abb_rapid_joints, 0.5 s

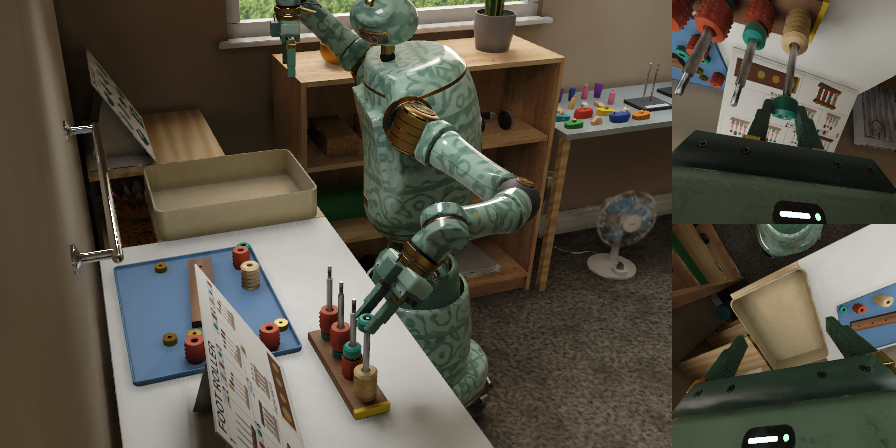R joints 144 31 -82 109 -93 129 -141, 351 -102 411, 1 0 -100, -1 100 0, 110. L joints 123 125 -94 90 117 -76 -5, 301 732 191, 65 14 -75, -21 98 0, 32. Torso joints 231. Base. Camera 522 1743 933, -14 -87 -47, -99 16 1
T_ROB_R: MoveAbsJ [143.6,30.6,-82.3,109.5,-93.1,129.1,-140.5], vmax, fine, tool0;
T_ROB_R: g_MoveTo 110.0;
T_ROB_L: MoveAbsJ [123.4,125.1,-94.3,89.9,116.8,-76.4,-4.7], vmax, fine, tool0;
T_ROB_L: g_MoveTo 32.3;
Set_torso [230.7];
Set_base [0.0,0.0,0.0];

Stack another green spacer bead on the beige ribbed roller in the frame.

T_ROB_R: MoveAbsJ [143.1,30.6,-82.1,109.7,-93.5,129.1,-140.4], vmax, fine, tool0;
T_ROB_L: MoveAbsJ [130.6,127.7,-108.6,88.2,111.1,-66.2,-12.7], vmax, fine, tool0;
T_ROB_L: g_MoveTo 22.4;
Set_torso [232.3];
Set_base [-0.1,-0.1,0.0];
